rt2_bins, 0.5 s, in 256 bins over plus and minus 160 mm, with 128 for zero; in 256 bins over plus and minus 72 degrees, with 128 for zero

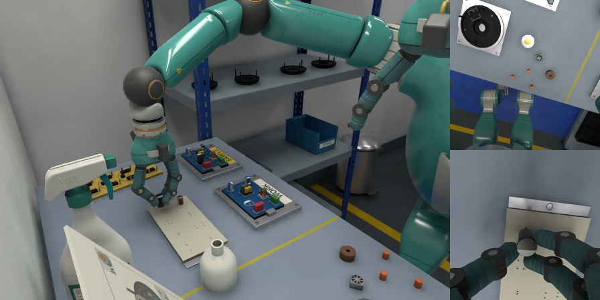R 513 -509 50, 0 0 -100, -100 9 0, 7, tips 0 -14 145, 12 16 147, -12 6 145. L 431 -85 282, 0 0 -100, 0 -100 0, 126, tips 0 75 145, 12 -74 147, -12 -74 147. Camera 828 -15 435, -65 -62 -44, -68 73 -3

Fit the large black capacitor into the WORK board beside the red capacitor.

0 128 128 134 128 128 128 255 128 128 128 128 128 128 128 128 128 128 128 128 128 128 128 0 128 128 128 128 128 128 128 128 128
